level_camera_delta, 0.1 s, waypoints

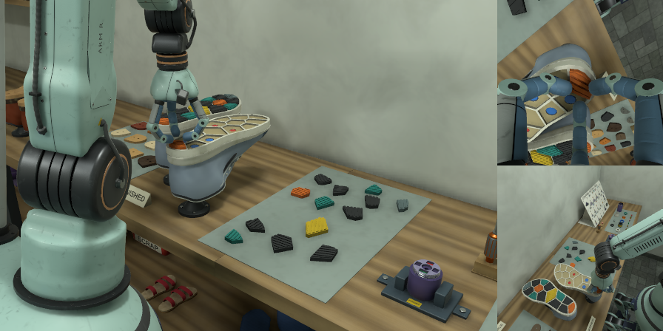R -147 366 941, 0 100 0, -98 0 21, 24, tips 0 -20 132, 18 10 133, -18 10 132. Base. Camera 542, 0 41 91, 100 0 0

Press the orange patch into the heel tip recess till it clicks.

R500499499500500500493t500503500i496498500m504498500 B500500500
